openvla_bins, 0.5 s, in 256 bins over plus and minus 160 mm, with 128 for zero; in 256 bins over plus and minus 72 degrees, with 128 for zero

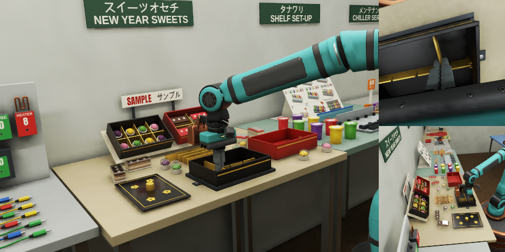R 96 132 1075, 7 97 21, -84 17 -52, 2. Camera 1246, -7 -97 -22

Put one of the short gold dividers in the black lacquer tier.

128 134 129 128 128 128 1
